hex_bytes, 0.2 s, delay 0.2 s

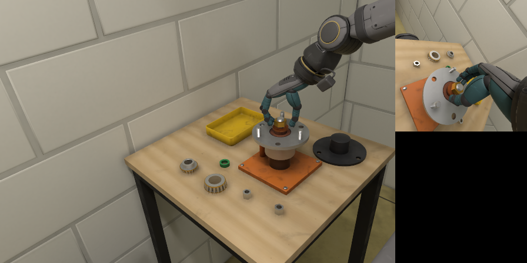R 146 370 628, 1 100 -1, -89 2 46, 34, tips 13 16 104, 20 63 105, 6 62 105. Base. Camera 504, -6 51 86, 99 12 0

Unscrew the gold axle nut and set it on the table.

8007FD80B80280DBC2937800800800800800800800800800800800800
